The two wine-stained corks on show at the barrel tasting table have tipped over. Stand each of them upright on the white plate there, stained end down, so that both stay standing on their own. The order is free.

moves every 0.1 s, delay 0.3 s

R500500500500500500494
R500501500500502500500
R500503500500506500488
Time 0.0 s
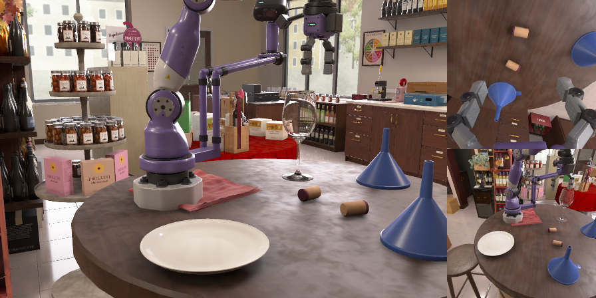C510 R549503470500600500564500577082

R500505500500510500500
R500509500500515500485
R500513501500518500500
R501517501500519500494
R501518500500519500500
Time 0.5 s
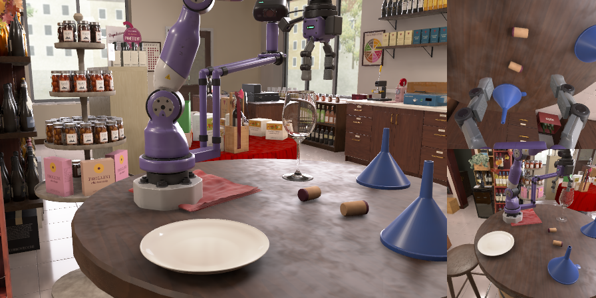C510 R549506470500600500575500566064

R500519500500519500500
R500519501500519500500
R501518501500519500500
R501518501500515500500
R501519500499510500500
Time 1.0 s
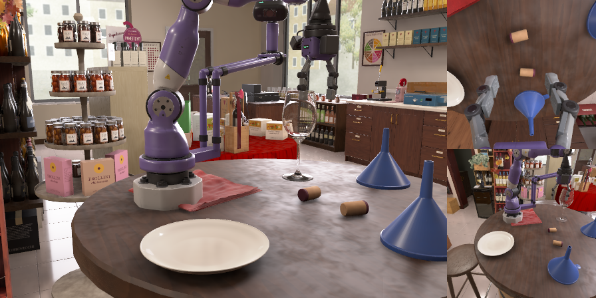C510 R549516471500600500594500534058

R501519500497510501500
R500518501496514501500
R501518501496516501500
R502518501496517502500
R502518502495517502500
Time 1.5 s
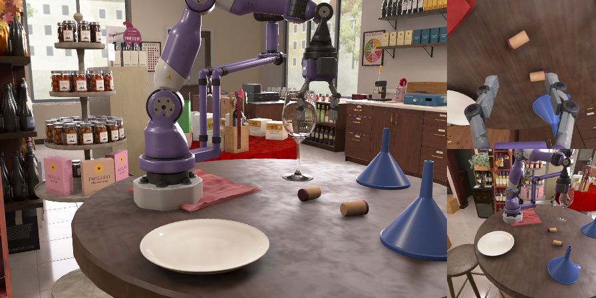C510 R550526471498600496600502508058

R502518503495516501500
R502518503496516501500
R503518503496517502500
R503518504495517502500
R504518505495516501500
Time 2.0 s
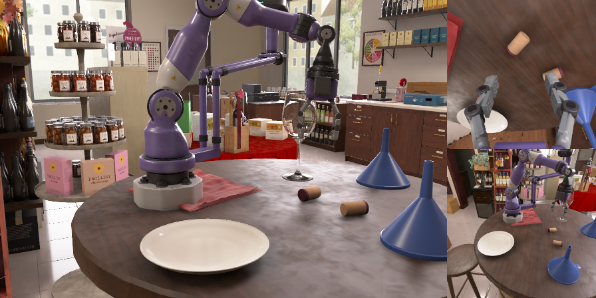C510 R551537472493599489597505475058

R504517505496516501500
R504517505496517501500
R503517504496517501500
R501516502496516502500
R500513500495516502500
